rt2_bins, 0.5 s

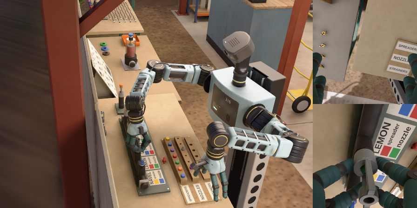R 543 -17 995, -1 26 -97, -100 -2 0, 21, tips 17 -18 129, 19 19 131, -19 5 125, -19 -4 125. L 463 401 1126, 0 0 -100, 0 -100 0, 112, tips 19 66 131, 19 -66 131, -19 -66 131, -19 66 131. Base. Camera 1113 1166 2076, -40 -74 -54, -89 45 5

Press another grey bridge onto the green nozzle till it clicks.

0 130 128 128 128 128 100 240 128 128 128 128 128 128 128 128 128 128 128 128 128 128 128 128 128 128 0 128 128 128 128 128 128 128 128 128 128 128 128 128 128 128
